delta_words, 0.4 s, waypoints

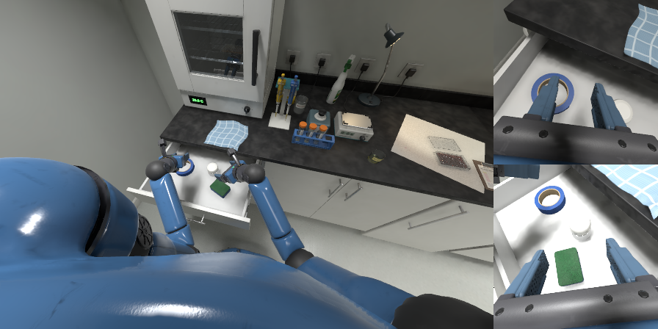R -99 637 398, -56 67 50, 66 0 75, 84. L -319 642 481, -1 64 77, 100 0 1, 48. Camera 1574, 0 83 56, 100 0 0

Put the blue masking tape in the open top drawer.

done
